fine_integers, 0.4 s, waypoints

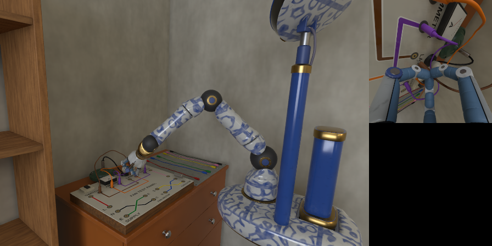R 661 227 997, 70 -13 -70, 69 -12 71, 2, tips 0 -9 130, 8 2 133, -9 2 133. Base. Camera -158 940 1439, 55 -81 -18, -82 -57 4
66104,22726,99734,18753,15756,6586,156,0,-913,13025,815,189,13316,-860,213,13311,0,0,0

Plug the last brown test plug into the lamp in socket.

66088,22894,99411,18761,15756,6578,0,0,-734,12976,-157,-95,12666,140,-87,12711,7,-10,-1
